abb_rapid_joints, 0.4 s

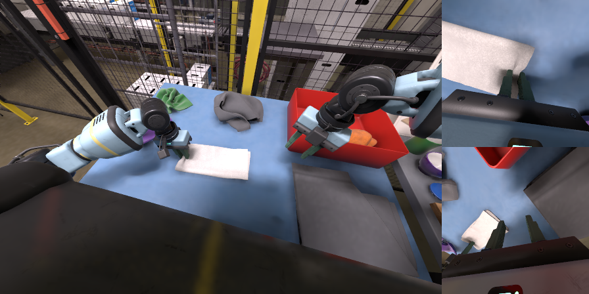R joints 138 37 -117 108 -72 63 -93, 484 -141 139, 0 18 -98, -41 -90 -16, 43. L joints 66 49 -47 115 68 -94 -123, 444 232 17, 2 -19 -98, -9 98 -19, 14. Torso joints 406. Base. Head 14 54. Camera 184 18 501, 56 14 -81, 25 -97 0
T_ROB_R: MoveAbsJ [138.4,37.0,-117.1,107.5,-72.0,63.2,-93.2], vmax, fine, tool0;
T_ROB_R: g_MoveTo 43.4;
T_ROB_L: MoveAbsJ [65.6,48.9,-46.8,115.1,67.7,-93.6,-123.2], vmax, fine, tool0;
T_ROB_L: g_MoveTo 13.9;
Set_torso [406.4];
Set_base [0.0,0.0,0.0];
Set_head [14.4,54.5];

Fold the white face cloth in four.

T_ROB_R: g_MoveTo 43.9;
T_ROB_L: MoveAbsJ [65.8,48.2,-47.1,115.0,67.3,-93.8,-122.8], vmax, fine, tool0;
T_ROB_L: g_MoveTo 5.4;
Set_base [0.0,0.1,0.0];
